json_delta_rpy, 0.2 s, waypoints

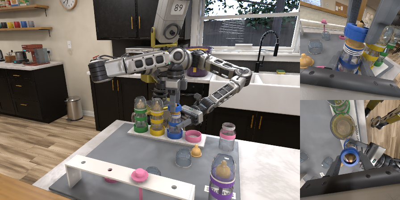R 393 -156 157, 0 0 -100, -67 74 0, 55. L 394 -159 79, 14 -97 -18, -99 -14 0, 54. Base. Camera 1025 -578 450, -85 42 -33, 45 90 -2

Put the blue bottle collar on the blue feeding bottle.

{"right": {"position": {"x": 0.0, "y": 0.0, "z": -1.0}, "grip": 0.43}, "left": {"position": {"x": -0.2, "y": -0.2, "z": 0.0}, "rotation": {"roll": 0.1, "pitch": -0.1, "yaw": 0.0}, "grip": 0.44}, "base": {"forward": -0.1, "left": -0.1, "turn_left": 0.0}}
